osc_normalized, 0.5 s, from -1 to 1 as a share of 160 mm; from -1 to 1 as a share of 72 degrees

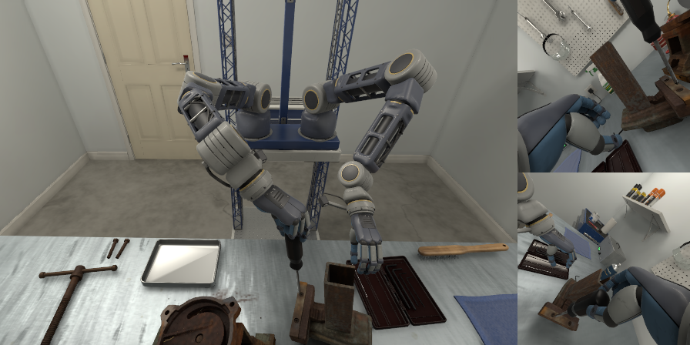R 870 -34 267, 2 19 -98, 51 84 17, 14, tips 13 21 104, 13 58 105, 5 38 53, -9 36 47. L 837 133 131, 42 -7 -90, -90 -9 -42, 30, tips 13 -18 105, 18 -61 105, 3 -60 105, -10 -61 102. Camera 1237 -98 667, -82 -1 -57, -2 100 0

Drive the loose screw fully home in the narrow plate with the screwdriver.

[-0.005, -0.004, -0.013, -0.002, -0.028, 0.160, 1.00, 0.010, 0.000, 0.005, 0.000, 0.000, 0.000, 0.000, 0.000, 0.000, 0.000, 0.000, 0.000, 0.001, -0.003, 0.000, 0.000, 0.000, 0.000, 0.25, 0.000, 0.000, 0.000, 0.000, 0.000, 0.000, 0.000, 0.000, 0.000, 0.000, 0.000, 0.000]
